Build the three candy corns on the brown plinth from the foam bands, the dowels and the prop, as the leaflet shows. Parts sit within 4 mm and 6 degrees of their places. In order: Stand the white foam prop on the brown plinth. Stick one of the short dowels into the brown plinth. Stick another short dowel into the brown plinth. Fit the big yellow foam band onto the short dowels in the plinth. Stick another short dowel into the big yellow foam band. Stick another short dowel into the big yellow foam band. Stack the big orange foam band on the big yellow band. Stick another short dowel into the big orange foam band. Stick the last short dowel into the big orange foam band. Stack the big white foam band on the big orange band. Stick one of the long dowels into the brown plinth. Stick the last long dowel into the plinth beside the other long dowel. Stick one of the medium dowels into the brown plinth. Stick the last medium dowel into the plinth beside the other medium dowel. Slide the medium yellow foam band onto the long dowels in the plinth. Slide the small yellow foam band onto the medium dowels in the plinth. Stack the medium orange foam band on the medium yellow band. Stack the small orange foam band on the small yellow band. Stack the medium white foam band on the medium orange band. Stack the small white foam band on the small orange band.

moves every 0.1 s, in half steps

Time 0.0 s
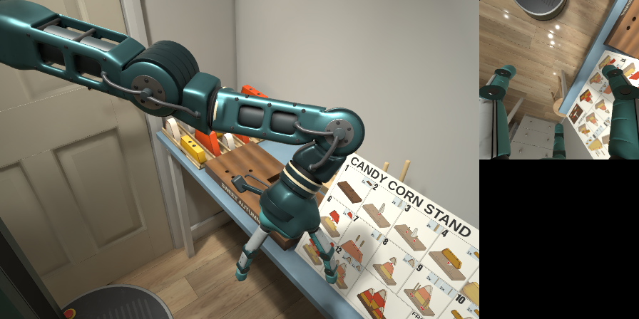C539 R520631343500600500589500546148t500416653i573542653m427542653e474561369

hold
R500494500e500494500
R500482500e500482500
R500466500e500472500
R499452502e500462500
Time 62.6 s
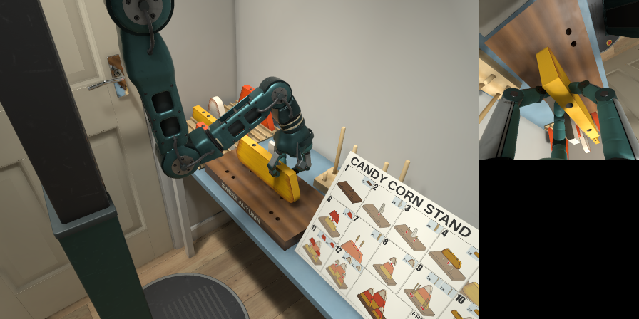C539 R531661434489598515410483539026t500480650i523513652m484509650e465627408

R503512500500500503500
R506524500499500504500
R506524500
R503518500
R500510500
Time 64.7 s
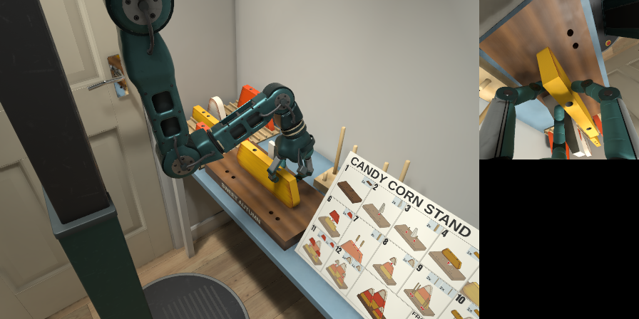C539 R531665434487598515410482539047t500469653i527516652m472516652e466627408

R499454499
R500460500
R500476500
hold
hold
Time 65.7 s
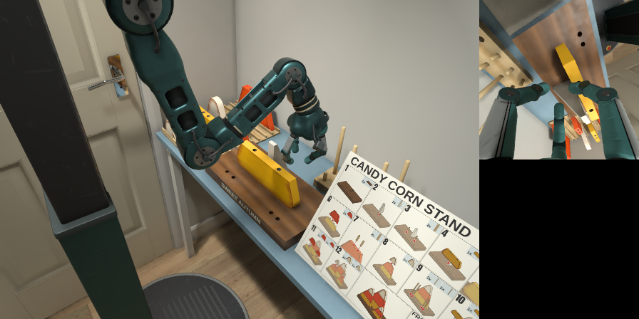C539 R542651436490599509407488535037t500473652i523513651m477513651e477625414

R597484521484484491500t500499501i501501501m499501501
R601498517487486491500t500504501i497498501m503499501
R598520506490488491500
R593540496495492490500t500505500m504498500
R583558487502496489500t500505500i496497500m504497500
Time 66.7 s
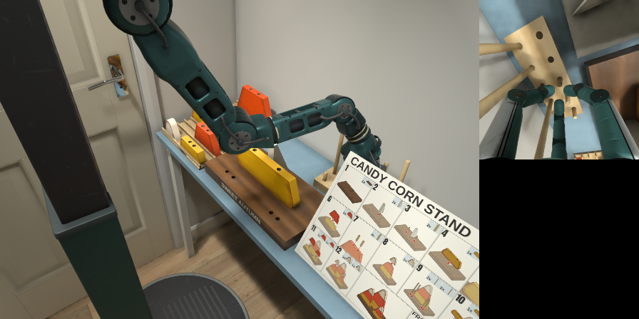C539 R581673434505600503403504525019t500483651i515509651m485509651e498618418

R501526499t500498501i502501501m498501501
R499510499i505503503m495503503
hold
hold
hold
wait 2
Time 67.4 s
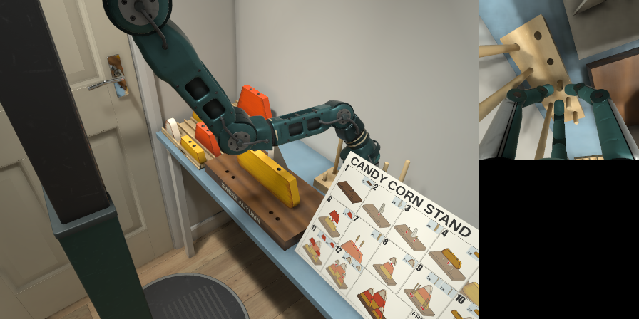C539 R581676434506600503403505525022t500481652i517510652m483510652e497618417

R500516500
R500532500
R500532500
R500524500500502500500
R500512500
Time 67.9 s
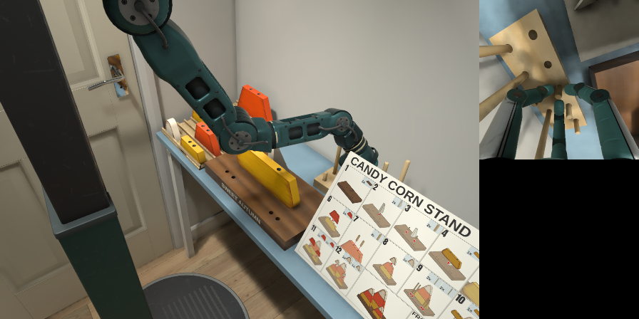C539 R581683434505600503403504526022t500481652i517510652m483510652e498617418

R500504500500500500500
R500500500
Rt500503500i498499500m502499500
Rt500505500i496497500m504498500
Rt500505500
Rt500505500i495497500m504498500
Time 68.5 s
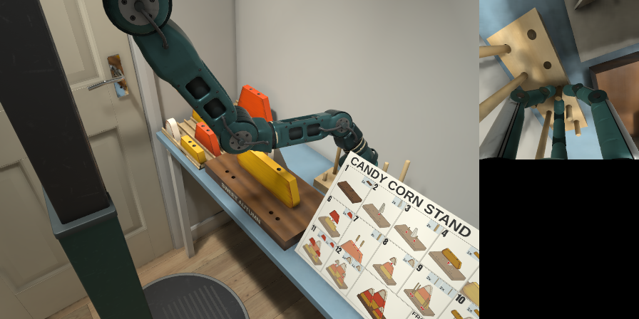C539 R581683434505600503403504526017t500484652i515508653m485509652e498617418

Rm504498500
Rt500508496i490494494m510494494
R500498500t500515491i480489487m520489487
R500484500
R500470500t500515491i480488486m519489487
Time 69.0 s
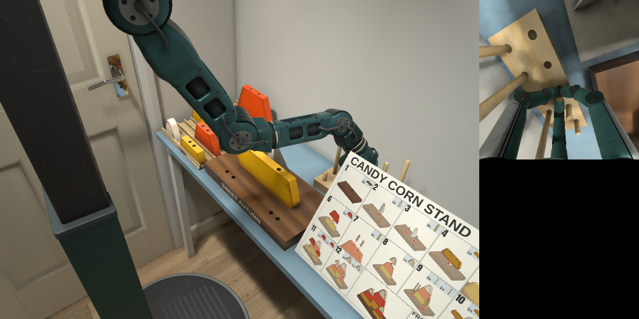C539 R581682434505600503403504526006t500490651i510506651m489506651e498617418

R500466500t500517490i477487483m523487484
R500470500t500518489i476486482m524486483
R500482500
hold
hold
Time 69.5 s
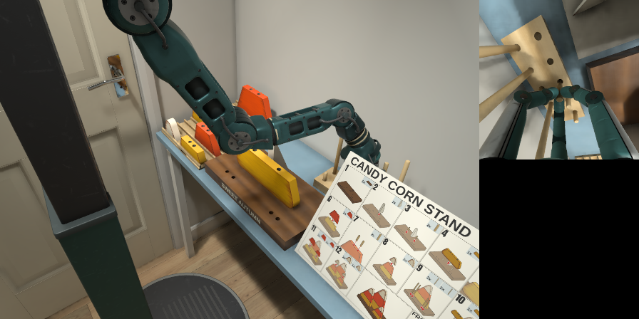C539 R581676434505600503403504526005t500490651i510506651m490506651e498618417

hold
R489484509500498500500
R472466518500496503500
R452456532500494503500
R440450545500492503500
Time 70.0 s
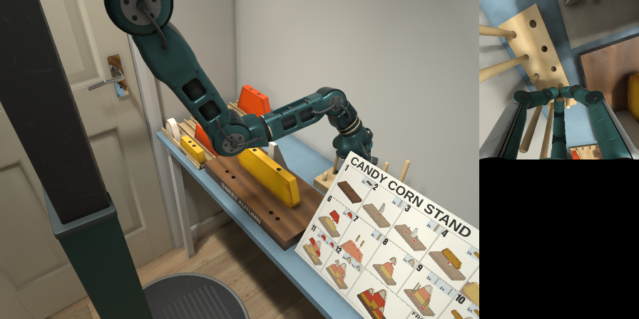C539 R573668439504600503403503522005t500490651i510506651m490506651e494619418

R431448551500492503500
R429448551499490504500
R429450551499490504500
R427452550500490503500
R423454546500490503500
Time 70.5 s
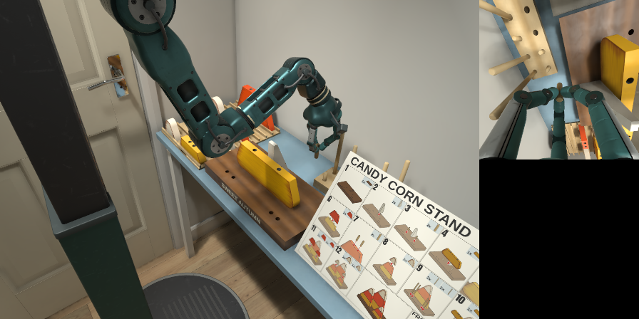C539 R554654453502600503401502513005t500490651i510506651m490506651e484622421

R417456540500490503500
R411462532500492503500
R408470524499492504500
R403478514499490504500
R401488504500490503500
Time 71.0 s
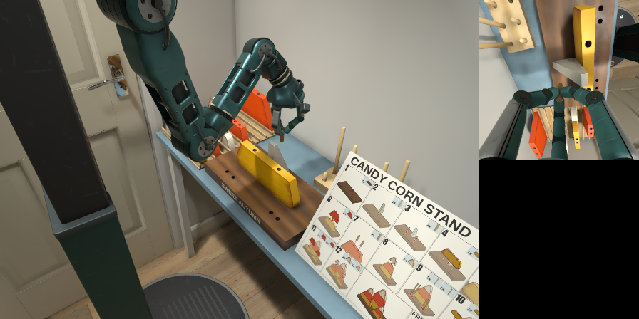C539 R531646460501600503400500505005t500490651i510506651m490506651e474625420

R405502497499492501500
R415514492497494503500
R439524493
R467528494500498503500
R487518499
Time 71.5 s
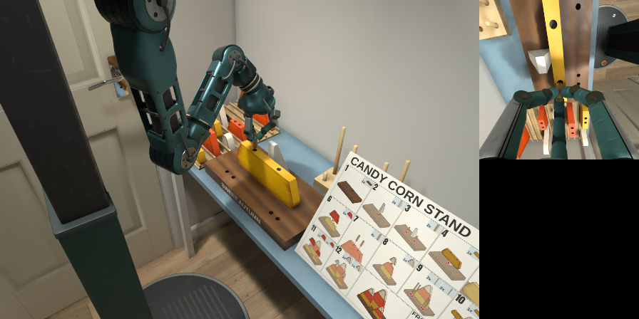C539 R511650458499600502400499500005t500490651i510506651m490506651e463627411

R497506500
hold
hold
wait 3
R500502500
R500504500
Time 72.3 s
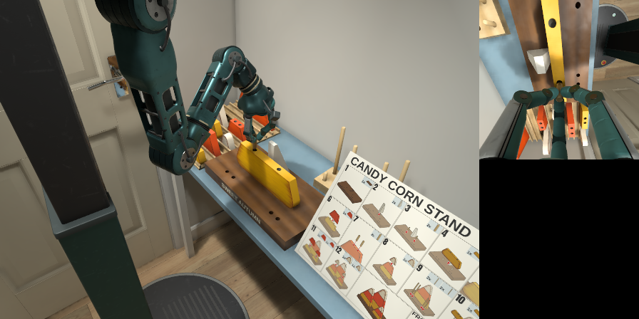C539 R511651458499600502400499500005t500490651i510506651m490506651e463627410

R500508500
R500510500
R500512500
R501512501
R500508500
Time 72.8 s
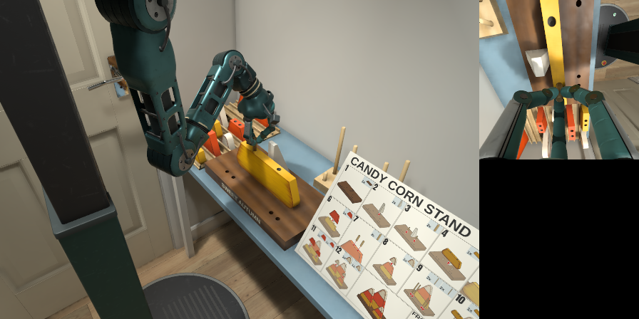C539 R511653458499600502400499500005t500490651i510506651m490506651e462627409

Ri475486481m525487482
hold
hold
R500512500
R500524500
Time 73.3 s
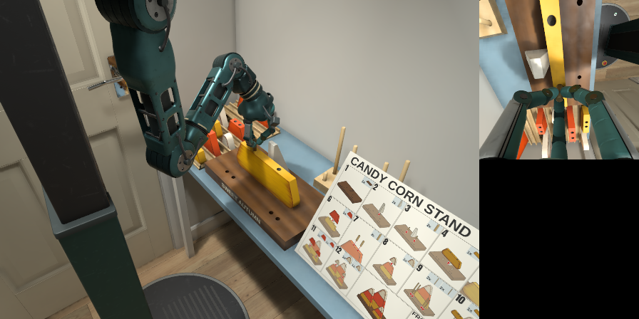C539 R511656458499600502400499500005t500490651i510506651m490506651e461627409

R500524500
R500518500501500499500
hold
hold
R500502500t500514492i480489486m520489487
Rt500505497i493496496m507496496
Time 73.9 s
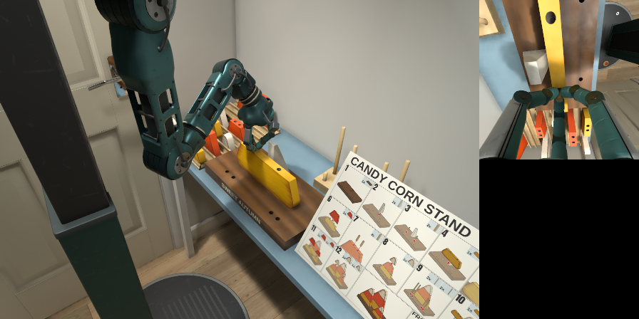C539 R511659458500600503400500500005t500490651i510506651m490506651e460627407

Rt500499500i501500500m499500500
Rt500499500
Rt500498500i501501500m499501500
Rt500498500i502501500m498501500
Rt500497500
Rt500498500
Rt500497500i502501500m499501500
Rt500497501i502501501m498501501
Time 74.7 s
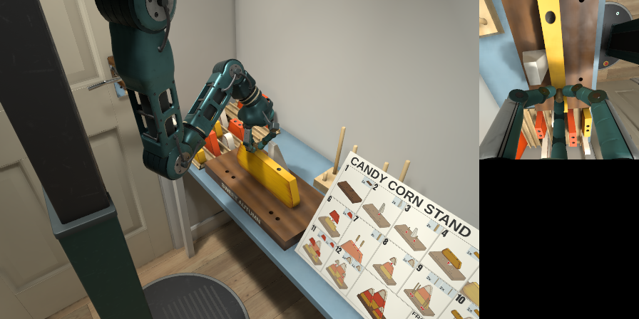C539 R511659458499600502400499500015t500484651i514508652m486508652e460628407

R500496500i502501501
R500484500t500498501i502501501
R500472500
R500468500
R500472500
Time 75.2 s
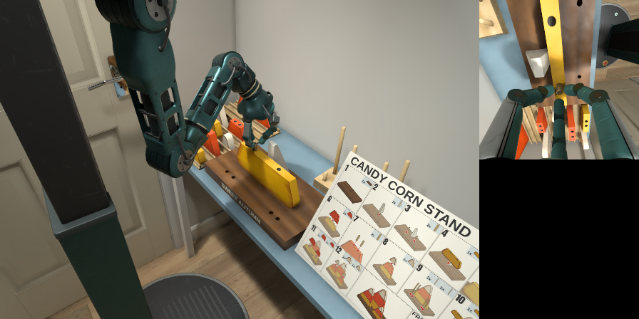C539 R511653458500600503400500500019t500482652i516509653m485509652e461627408

R500484500
hold
hold
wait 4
R510480498501504499500
R524462492501512496500
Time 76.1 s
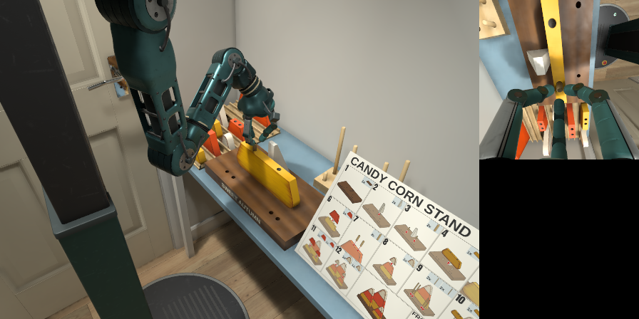C539 R512650458500600503400500501019t500482652i516509653m485509652e463627410

R552460482504526493500
R575468471508540491500
R588482464512552490500
R595496462514556491500t500499500i501501500m499501500
R595508462515556492500
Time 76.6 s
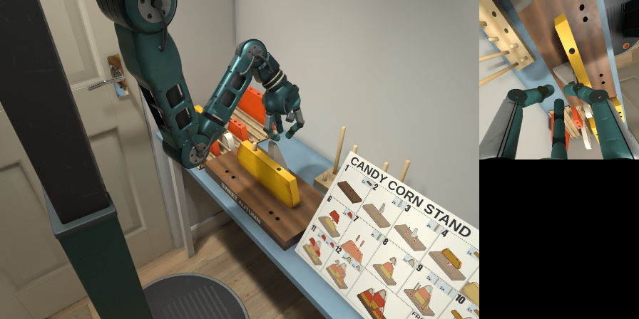C539 R532643450510599510408505540020t500482652i516509653m484509652e471626416

R595514465515558492500
R595520468515558495500
R595524470517558496500
R597528475515556498500
R597530480517556499500
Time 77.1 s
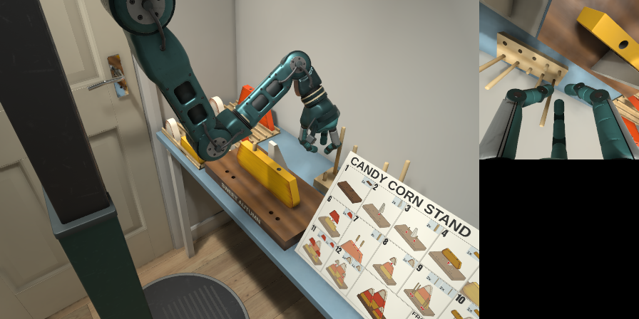C539 R559649442520596517442498582021t500481652i517510653m484509652e485623419

R596534485516552501500m499500500
R593540490514550499500
R588548499513546501500
R579556505510538501500
R563568509507526501500
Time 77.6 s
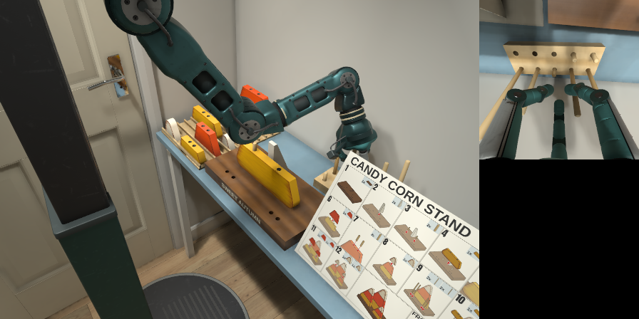C539 R584661440527594519484485598022t500481652i517510653m483510652e504613423

R543576509506516500500
R520566508503508500500
R506546505
R499522504
R497508503
